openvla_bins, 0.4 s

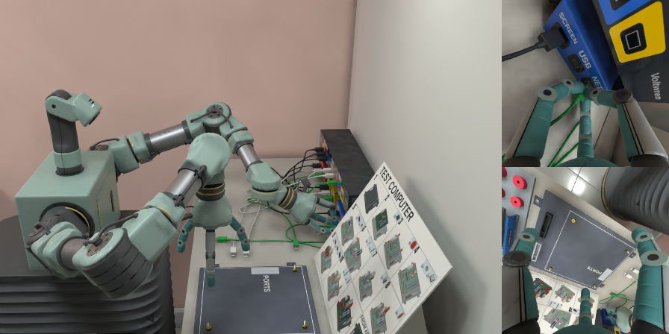R -82 192 1137, 0 91 41, -2 -41 91, 142, tips 0 -82 147, 71 41 147, -71 41 147. L 238 165 1519, 84 47 27, 54 -79 -30, 4, tips 0 5 141, 14 -2 144, -10 -6 143. Base. Camera 805, 0 -91 -41

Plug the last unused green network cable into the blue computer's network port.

129 128 128 128 128 128 255 128 128 128 128 128 128 128 128 128 118 127 127 128 128 128 17 128 128 128 128 128 128 128 128 128 128 128 128
